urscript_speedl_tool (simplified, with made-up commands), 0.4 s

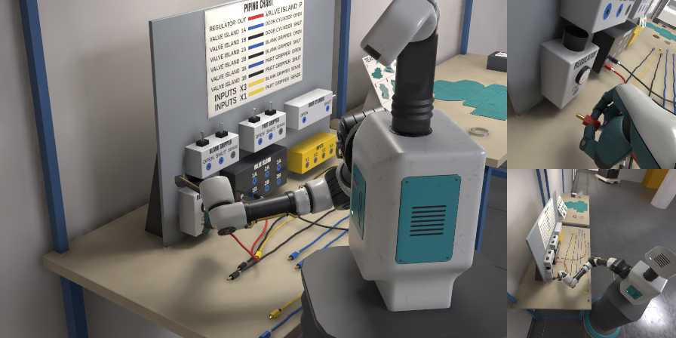R -117 881 1607, -27 95 18, 38 -6 92, 1, tips 20 36 105, 18 58 108, 7 46 62, -10 43 56, -22 42 51. Base. Camera 963, 0 40 92, 100 1 0

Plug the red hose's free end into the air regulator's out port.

speedl(in_tool([-0.055, 0.112, 0.051, -0.20, -0.05, 0.46]), a=5)
rq_move(255)
set_thumb([-0.002, -0.014, 0.014])
set_index([-0.003, 0.014, 0.015])
set_middle([0.000, 0.000, -0.003])
set_ring([0.000, 0.004, -0.004])
set_little([-0.001, 0.003, -0.003])
set_base([0.000, 0.000, 0.000])
